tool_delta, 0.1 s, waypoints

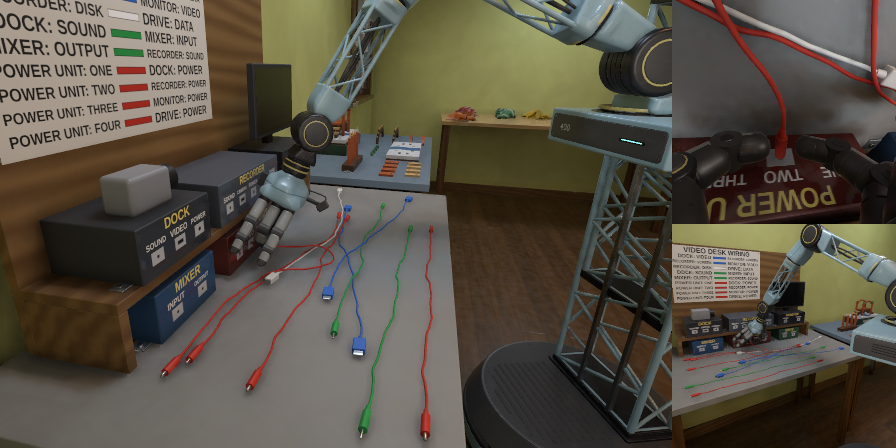R -159 386 886, -39 91 -12, -10 -18 -98, 21, tips 0 -25 158, 30 111 168, 0 20 161, -30 111 168. Camera 421, 1 35 94, 100 -2 0

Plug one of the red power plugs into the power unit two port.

R500500500500500501499t500501500i500508494m500500500r500508493
